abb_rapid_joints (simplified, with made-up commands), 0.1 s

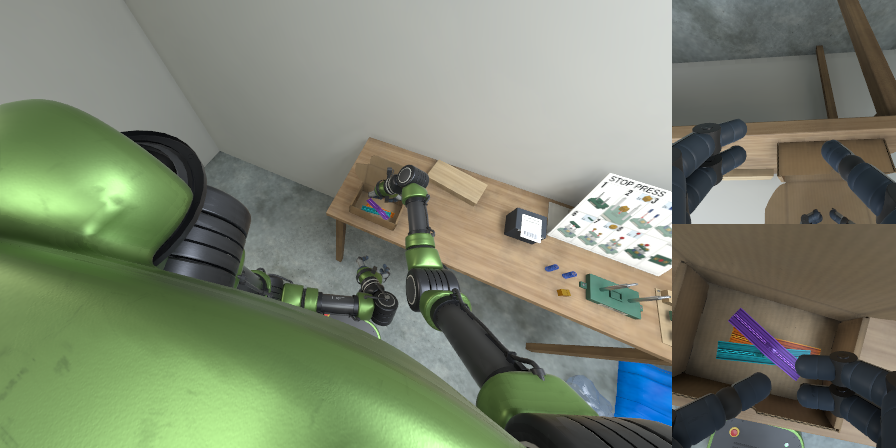R joints -26 29 64 33 -77 84, 627 93 125, 31 1 -95, 38 -92 12, 16, tips 0 -17 129, 12 16 131, -12 16 131. L joints -66 -10 94 -56 -107 -20, 370 14 71, 69 2 -72, 7 99 9, 58, tips 0 38 146, 12 -37 147, -12 -37 147. Torso joints 735. Base. Camera 88 30 919, 38 21 -90, 48 -88 0
T_ROB_R: MoveAbsJ [-26.2,29.2,63.6,33.3,-77.3,83.6], v10, fine, tool0;
T_ROB_R: g_MoveTo 16.4;
T_ROB_R: Set_thumb [0.0,-17.5,129.4];
T_ROB_R: Set_index [11.5,16.2,130.7];
T_ROB_R: Set_middle [-11.5,15.9,130.7];
T_ROB_L: MoveAbsJ [-65.5,-9.9,93.5,-56.5,-107.2,-19.8], v10, fine, tool0;
T_ROB_L: g_MoveTo 58.0;
T_ROB_L: Set_thumb [0.0,38.3,145.7];
T_ROB_L: Set_index [11.5,-36.9,146.6];
T_ROB_L: Set_middle [-11.5,-36.9,146.9];
Set_torso [735.0];
Set_base [0.0,0.0,0.0];

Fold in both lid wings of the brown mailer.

T_ROB_R: MoveAbsJ [-26.2,29.2,63.5,33.2,-77.3,83.7], v10, fine, tool0;
T_ROB_R: g_MoveTo 18.5;
T_ROB_R: Set_thumb [0.0,-19.5,131.4];
T_ROB_R: Set_index [11.5,18.2,132.7];
T_ROB_R: Set_middle [-11.5,17.9,132.7];
T_ROB_L: g_MoveTo 58.1;
T_ROB_L: Set_thumb [0.0,38.1,145.3];
T_ROB_L: Set_index [11.5,-37.6,146.6];
T_ROB_L: Set_middle [-11.5,-36.4,146.9];
